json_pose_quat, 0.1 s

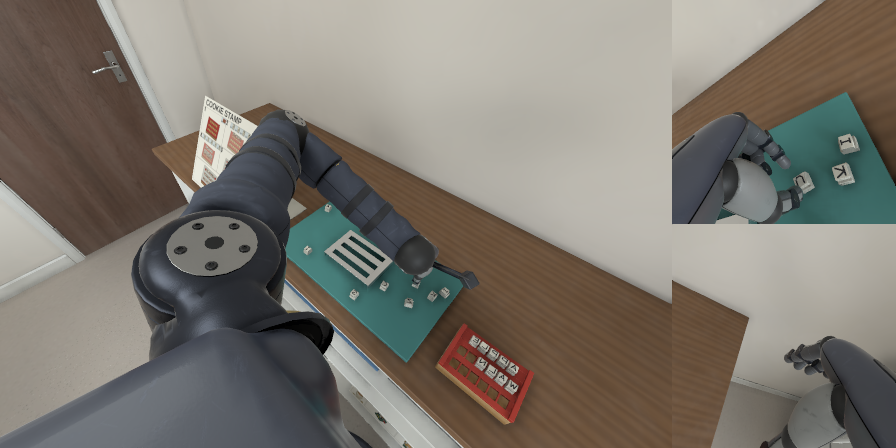R 486 -199 470, 0 0 -100, 100 0 0, 96, tips 15 -12 123, 21 106 124, 4 106 125, -13 107 122, -28 104 102. L 466 286 54, 0 0 -100, -89 -45 0, 10, tips 15 -29 124, 15 -65 125, 6 -43 74, -10 -40 66, -22 -39 60. Base. Head 59 47. Camera 92 68 652, 35 58 -73, 85 -52 0
{"right": {"position": [0.486, -0.199, 0.470], "rotation": [0.000, -0.708, -0.707, 0.000], "gripper": 0.096, "thumb": [0.015, -0.012, 0.123], "index": [0.021, 0.106, 0.124], "middle": [0.004, 0.106, 0.125], "ring": [-0.013, 0.107, 0.122], "little": [-0.028, 0.104, 0.102]}, "left": {"position": [0.466, 0.286, 0.054], "rotation": [0.001, -0.852, 0.523, -0.001], "gripper": 0.010, "thumb": [0.015, -0.029, 0.124], "index": [0.015, -0.065, 0.125], "middle": [0.006, -0.043, 0.074], "ring": [-0.010, -0.040, 0.066], "little": [-0.022, -0.039, 0.060]}, "base": [0.000, 0.000, 0.000], "head": [1.025, 0.823]}

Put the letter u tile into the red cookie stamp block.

{"right": {"position": [0.486, -0.199, 0.471]}, "left": {"position": [0.466, 0.286, 0.048], "middle": [0.006, -0.044, 0.074], "little": [-0.021, -0.039, 0.060]}, "head": [1.024, 0.823]}
